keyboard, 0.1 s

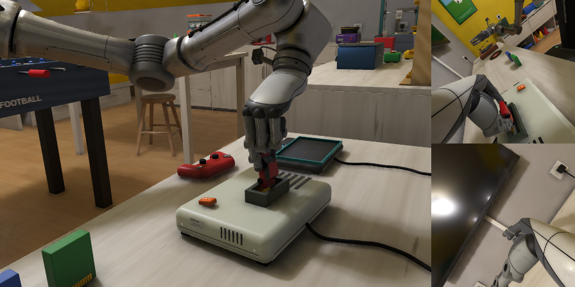R -264 67 122, 86 -9 50, 51 2 -86, 104, tips 9 -10 133, 25 112 135, 7 113 135, -11 113 131. L 70 207 580, -2 100 -3, 57 4 82, 15, tips 15 -26 134, 18 -66 135, 7 -48 71, -11 -45 63. Camera 322, -1 29 96, 100 4 0

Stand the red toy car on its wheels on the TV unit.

L> r10 x14 middle 0 -1 -1
